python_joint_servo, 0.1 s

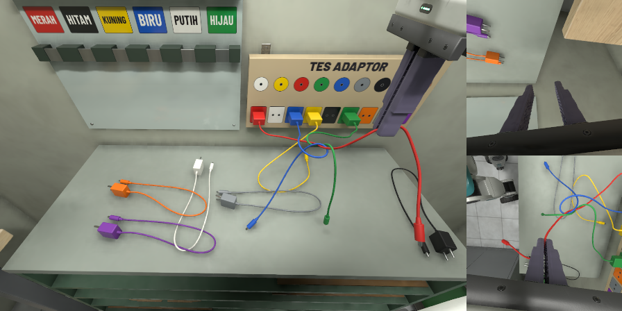R joints -3 134 23 112 -44 91 -37, 335 -327 320, -2 -6 -100, 93 -37 0, 3. L joints 83 90 -73 132 -116 67 -130, 484 370 214, 70 2 -71, -4 100 0, 40. Torso joints 377. Base. Head -16 43. Camera 150 -23 501, 70 -20 -68, -28 -96 0
right.servo_j([-0.046, 2.346, 0.410, 1.948, -0.776, 1.589, -0.644])
right.gripper.move(0.003)
left.servo_j([1.454, 1.564, -1.271, 2.305, -2.020, 1.162, -2.274])
left.gripper.move(0.040)
torso.move(0.377)
base.move(0.000, 0.000, 0.000)
head.move(-0.279, 0.752)

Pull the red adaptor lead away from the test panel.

right.servo_j([-0.049, 2.350, 0.413, 1.940, -0.772, 1.592, -0.646])
right.gripper.move(0.004)
head.move(-0.277, 0.750)
